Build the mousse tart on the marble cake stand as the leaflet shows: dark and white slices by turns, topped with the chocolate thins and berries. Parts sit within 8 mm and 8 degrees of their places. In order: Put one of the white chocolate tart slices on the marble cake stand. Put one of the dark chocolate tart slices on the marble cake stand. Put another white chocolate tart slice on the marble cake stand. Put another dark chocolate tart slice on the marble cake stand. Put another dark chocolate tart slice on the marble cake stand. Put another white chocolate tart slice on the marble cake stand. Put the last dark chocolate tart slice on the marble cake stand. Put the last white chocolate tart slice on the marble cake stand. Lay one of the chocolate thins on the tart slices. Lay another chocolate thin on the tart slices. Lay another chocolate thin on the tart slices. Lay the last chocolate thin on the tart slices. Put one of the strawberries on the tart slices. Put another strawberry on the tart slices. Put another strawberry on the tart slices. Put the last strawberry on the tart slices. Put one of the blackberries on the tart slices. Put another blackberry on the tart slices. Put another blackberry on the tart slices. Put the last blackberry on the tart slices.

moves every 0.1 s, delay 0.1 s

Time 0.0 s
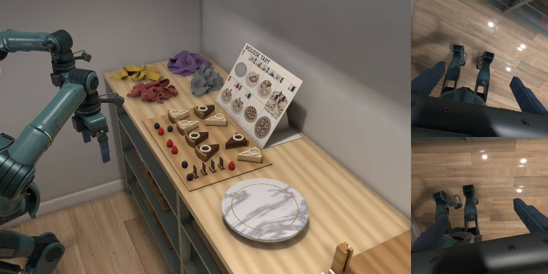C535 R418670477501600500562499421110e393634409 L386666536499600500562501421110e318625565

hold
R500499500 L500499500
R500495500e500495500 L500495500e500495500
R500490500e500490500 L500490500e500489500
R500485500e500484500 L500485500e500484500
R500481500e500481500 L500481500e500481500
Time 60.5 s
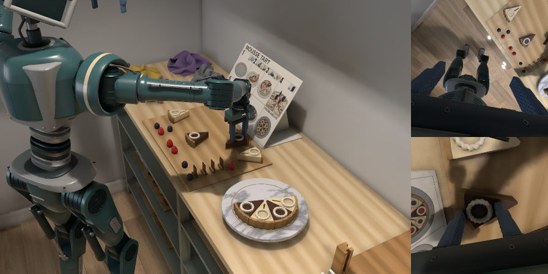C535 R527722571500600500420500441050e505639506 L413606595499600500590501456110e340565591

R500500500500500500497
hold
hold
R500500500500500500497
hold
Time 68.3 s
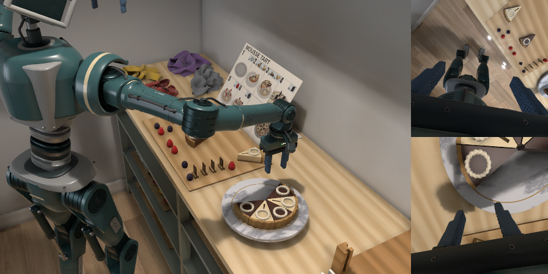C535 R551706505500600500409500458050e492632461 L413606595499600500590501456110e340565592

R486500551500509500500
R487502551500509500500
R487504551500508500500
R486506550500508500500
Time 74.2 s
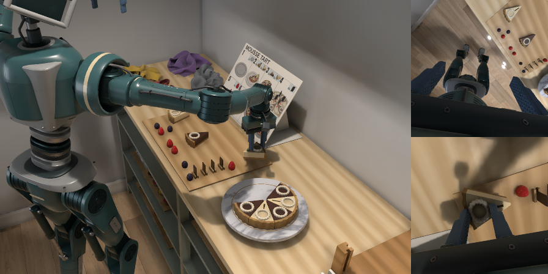C535 R541711537501600500408501460034e501634480 L413606595499600500590501456110e340565592

R504488469500481500500
R504489468500481500500e490499477
R504490468500481500500e489501477
R503491469500480501500e489502479 Le501502499
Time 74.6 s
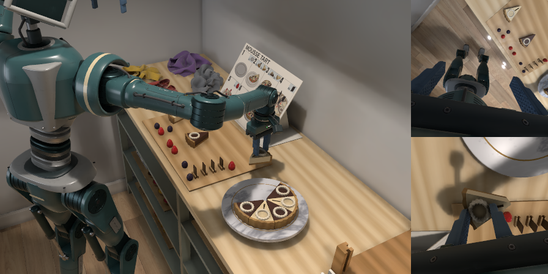C535 R543706524500600500423500436034e497632469 L413606595499600500590501456110e340565591

R503491469500481501500
R504492468499481500500
R504493468499480500500
R504494468500480500500
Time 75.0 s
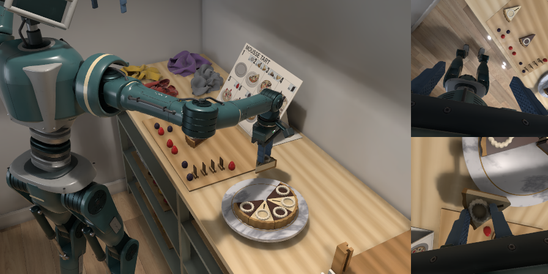C535 R544703511500600500444500417034e492632461 L413606595499600500590501456110e340566591

R503494469500481500500e488502484 Le500499500
R503496470500482500500
R503498475500484500500
R502503481500489500500
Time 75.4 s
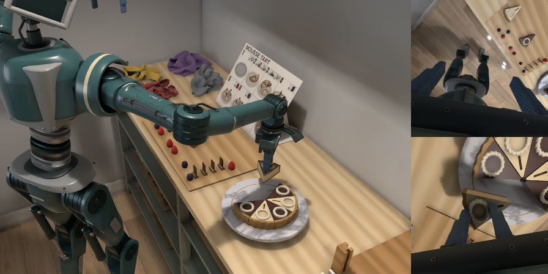C535 R545701498500600500468500405034e487632454 L413606595499600500590501456110e340565591

R501506489499493500500
R501506495
hold
hold
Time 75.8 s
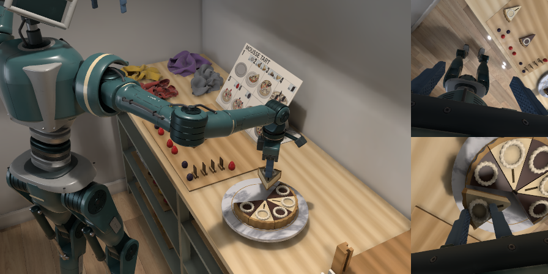C535 R546703494500600499476499403034e485632453 L413606595499600500590501456110e340565591

hold
R500504500
R500510499
R500516499
R500519500
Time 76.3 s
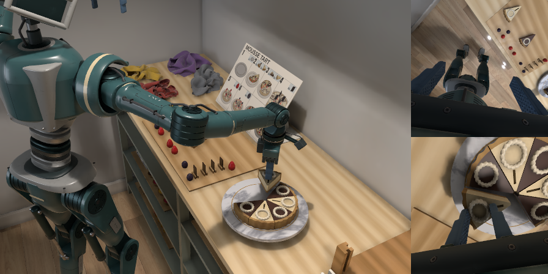C535 R546706494500600499476499403034e486632453 L413606595499600500590501456110e340565591

R500519499
R499516497
R499510497
R500506498501501500515
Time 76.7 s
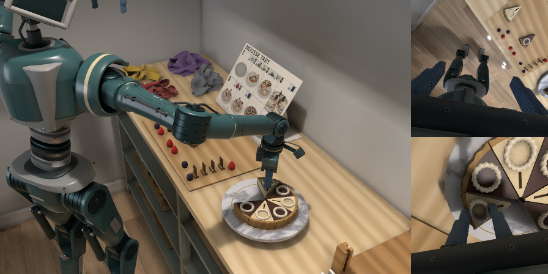C535 R545713493500600499476499403034e487632454 L413606595499600500590501456110e340565591

R500503499
R500501500500500500500
hold
hold
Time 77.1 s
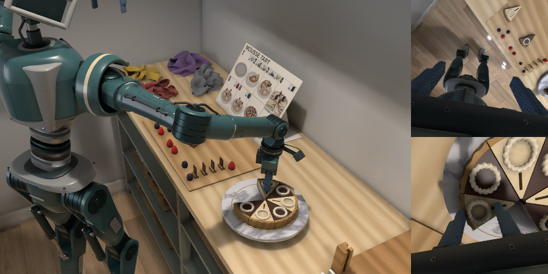C535 R545714493500600500476500403049e487632454 L413606595499600500590501456110e340565591

hold
R499492501e497503496 Le500499500
R496484505500502500500
R488480515500505500500
R479482526500508500500
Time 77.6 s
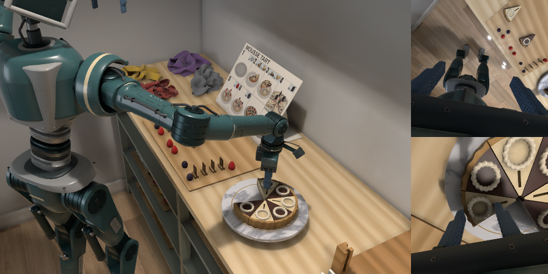C535 R545711494500600500475500403049e486633453 L413606595499600500590501456110e340565591

R472486535500510500500
R468490541500512500500
R467494544500513500500e508501508
R466497544500513500500e510502512
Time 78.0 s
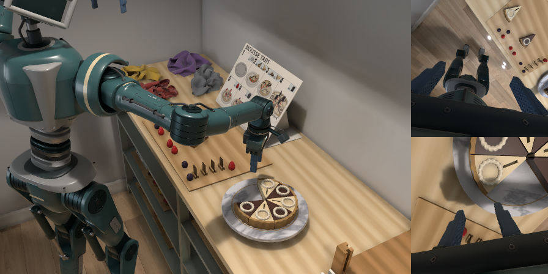C535 R534705507501600500462500408049e486631453 L413606595499600500590501456110e340565591

R466498544500513500500e512502516
R466498544500514500500e513501519
R466499544500514501500
R466501544501513501500
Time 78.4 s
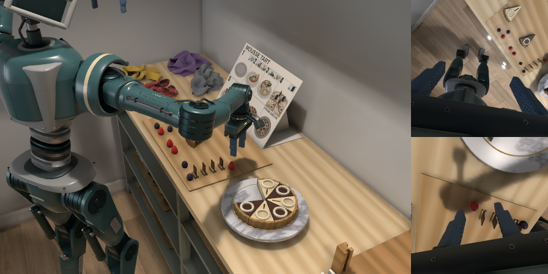C535 R519703528501600499443500418049e493632462 L413606595499600500590501456110e340565591

R466502544501513500500
R465502544500514500500
R465503544500514500500
R465504544500513500500
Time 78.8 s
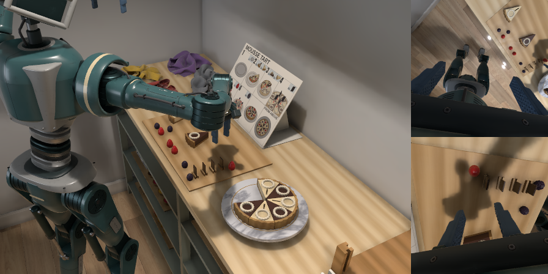C535 R507704545500600500430500429049e498633472 L413606595499600500590501456110e340565591

R467505543501513500500e513500545
R467507543501513500500e510500547
R469510540501512500500e507500547
R472514535500511500500e503506544
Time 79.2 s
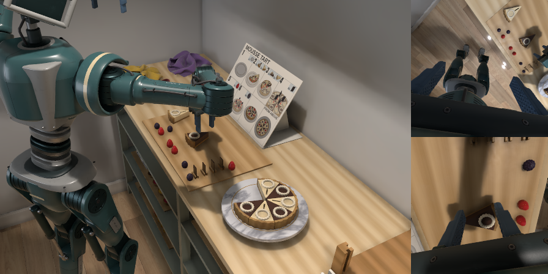C535 R493706563500600500418500443049e504633491 L413605595499600500590501456110e339564591

R482516523500507500500e501505530
R490517511500503500500
R498510503
R500504501
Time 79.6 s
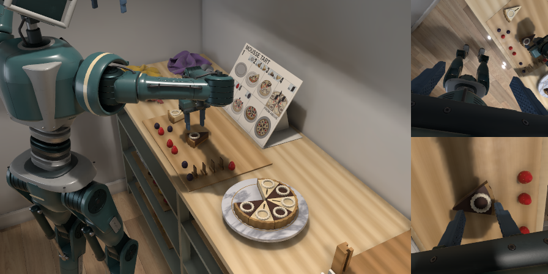C535 R485712574500600499412500452049e505635505 L413606595499600500590501456110e340565591

hold
hold
R499506500
R497513500500499500500
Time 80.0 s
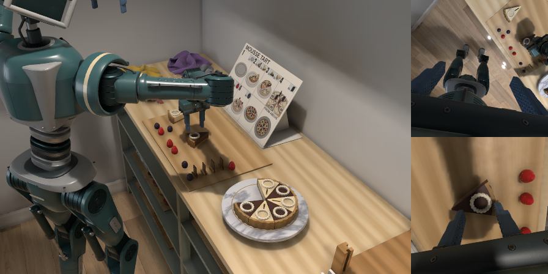C535 R485713574500600500412500452049e505636506 L413606595499600500590501456110e340565591

R498518500
R499518501
R500514500
R500508500
